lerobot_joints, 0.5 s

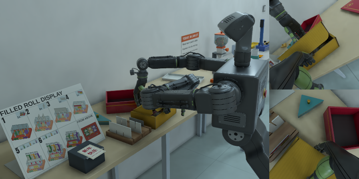R joints 87 22 -86 57 91 -88 40, 564 -129 105, -60 13 -79, 80 -1 -61, 96, tips 15 -13 123, 21 106 124, 4 107 125, -12 107 122, -28 103 103. L joints 80 -3 -93 106 45 -97 101, 376 -129 77, -2 -1 -100, -99 10 2, 70, tips 15 -4 124, 21 -89 126, 4 -89 125, -12 -90 121, -27 -92 108. Torso joints 394. Base. Camera -206 1211 740, 50 -80 -34, -86 -52 -5
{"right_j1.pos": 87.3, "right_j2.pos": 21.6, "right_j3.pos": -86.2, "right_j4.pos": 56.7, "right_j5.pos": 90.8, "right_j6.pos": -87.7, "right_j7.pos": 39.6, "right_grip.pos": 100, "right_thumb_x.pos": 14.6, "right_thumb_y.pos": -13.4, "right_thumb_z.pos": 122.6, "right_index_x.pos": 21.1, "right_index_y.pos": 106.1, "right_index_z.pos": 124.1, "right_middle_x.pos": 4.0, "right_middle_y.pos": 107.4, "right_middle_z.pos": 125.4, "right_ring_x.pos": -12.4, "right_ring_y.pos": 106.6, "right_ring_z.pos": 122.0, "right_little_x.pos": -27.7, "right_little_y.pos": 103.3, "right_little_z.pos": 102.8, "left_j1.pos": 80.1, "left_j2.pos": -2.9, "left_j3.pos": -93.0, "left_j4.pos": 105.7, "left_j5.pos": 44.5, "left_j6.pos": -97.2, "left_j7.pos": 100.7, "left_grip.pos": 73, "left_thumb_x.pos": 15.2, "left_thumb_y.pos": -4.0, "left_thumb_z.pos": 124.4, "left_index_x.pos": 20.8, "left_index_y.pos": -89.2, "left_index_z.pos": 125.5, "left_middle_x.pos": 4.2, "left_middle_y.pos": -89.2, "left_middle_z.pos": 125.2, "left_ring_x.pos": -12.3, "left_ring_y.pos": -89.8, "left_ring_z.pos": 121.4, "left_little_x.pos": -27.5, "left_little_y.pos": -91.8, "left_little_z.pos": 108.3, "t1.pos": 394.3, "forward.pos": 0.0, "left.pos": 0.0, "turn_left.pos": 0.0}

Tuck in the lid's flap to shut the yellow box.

{"right_j1.pos": 87.2, "right_j2.pos": 20.8, "right_j3.pos": -86.1, "right_j4.pos": 55.0, "right_j5.pos": 91.4, "right_j6.pos": -88.8, "right_j7.pos": 38.9, "right_grip.pos": 94, "right_thumb_x.pos": 15.7, "right_thumb_y.pos": -12.1, "right_thumb_z.pos": 122.7, "right_index_x.pos": 21.0, "right_index_y.pos": 102.7, "right_index_z.pos": 125.4, "right_middle_x.pos": 4.4, "right_middle_y.pos": 101.6, "right_middle_z.pos": 126.4, "right_ring_x.pos": -12.4, "right_ring_y.pos": 106.5, "right_ring_z.pos": 121.7, "right_little_x.pos": -28.1, "right_little_y.pos": 103.9, "right_little_z.pos": 102.1, "left_j1.pos": 80.6, "left_j2.pos": -2.3, "left_j3.pos": -92.1, "left_j4.pos": 103.1, "left_j5.pos": 44.8, "left_j6.pos": -95.4, "left_j7.pos": 98.1, "left_grip.pos": 75, "left_thumb_x.pos": 15.2, "left_thumb_y.pos": -3.9, "left_thumb_z.pos": 124.4, "left_index_x.pos": 20.7, "left_index_y.pos": -89.0, "left_index_z.pos": 125.5, "left_middle_x.pos": 3.2, "left_middle_y.pos": -94.3, "left_middle_z.pos": 125.0, "left_ring_x.pos": -12.3, "left_ring_y.pos": -90.0, "left_ring_z.pos": 121.4, "left_little_x.pos": -27.6, "left_little_y.pos": -92.5, "left_little_z.pos": 108.4, "t1.pos": 394.3, "forward.pos": 0.0, "left.pos": 0.0, "turn_left.pos": 0.0}
